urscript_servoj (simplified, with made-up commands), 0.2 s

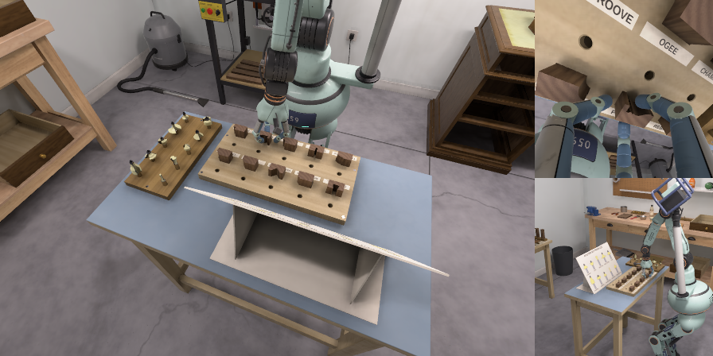R joints 0 7 142 -20 23 110, 265 -34 26, -2 -13 -99, -3 -99 13, 36, tips 0 -26 146, 23 13 147, -23 13 147. Torso joints 215. Base. Camera 845 191 612, -57 -23 -79, -36 93 -1
servoj([0.0028, 0.1242, 2.4764, -0.3431, 0.4018, 1.9211])
rq_move(190)
set_thumb([0.000, -0.026, 0.146])
set_index([0.023, 0.013, 0.147])
set_middle([-0.023, 0.013, 0.147])
set_torso([0.215])
set_base([0.000, 0.000, 0.0000])

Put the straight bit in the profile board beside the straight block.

servoj([0.0028, 0.1113, 2.4757, -0.3331, 0.4139, 1.9103])
rq_move(189)
set_thumb([0.000, -0.026, 0.147])
set_index([0.022, 0.013, 0.147])
set_middle([-0.022, 0.013, 0.147])
